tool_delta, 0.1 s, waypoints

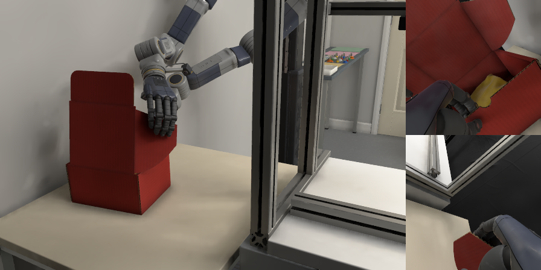R -109 337 978, -11 95 -29, 43 -22 -88, 39, tips 15 19 124, 21 73 125, 4 74 125, -12 75 122, -27 77 109. L -178 447 1111, -15 94 -30, 44 34 83, 0, tips 16 -43 123, 22 -56 125, 3 -56 124, -13 -54 122, -27 -57 108. Base. Camera 549, -1 34 94, 100 3 0

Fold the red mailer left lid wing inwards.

R499488500498497485499t500500499i500498500m500500500r500500500l500500500 L500500500500500501500t499482492i498515493m501502499r500501499l500500500 B500500500
